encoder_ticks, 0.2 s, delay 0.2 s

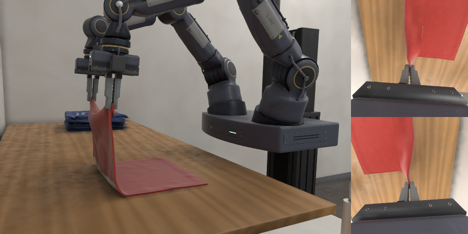R joints -24 53 -21 61 -5 67 -77, 618 -108 1028, 9 0 -100, 100 -2 9, 4. L joints -12 48 -8 63 -16 67 -79, 621 171 1029, 9 0 -100, -100 2 -9, 4. Torso joints 568. Base. Camera 795 895 1086, -43 -90 -12, -90 43 1
1775,2646,1814,2745,1994,2808,1175,4,1910,2598,1953,2762,1870,2811,1146,4,568,0,0,2048

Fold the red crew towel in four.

1751,2615,1807,2854,1980,2710,1193,0,1912,2562,1948,2867,1860,2719,1160,0,568,0,0,2048
